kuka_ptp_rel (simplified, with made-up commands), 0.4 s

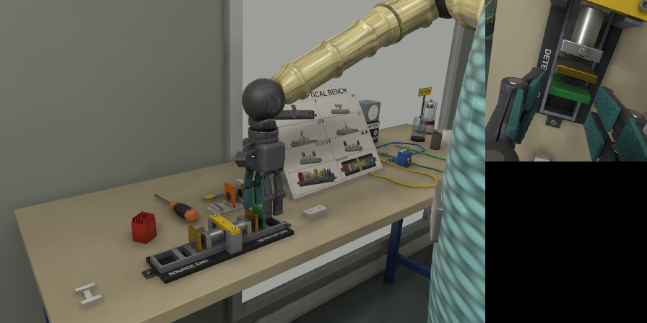R joints 135 72 23 128 85 64 -12, 523 -414 75, -1 -2 -100, 89 -47 0, 54. Torso joints 776. Camera 213 299 433, 43 -85 -32, -89 -45 0

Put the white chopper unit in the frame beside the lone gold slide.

PTP_REL {A1 3.73, A2 1.69, A3 0.18, A4 0.14, A5 2.56, A6 2.81, A7 -2.09}
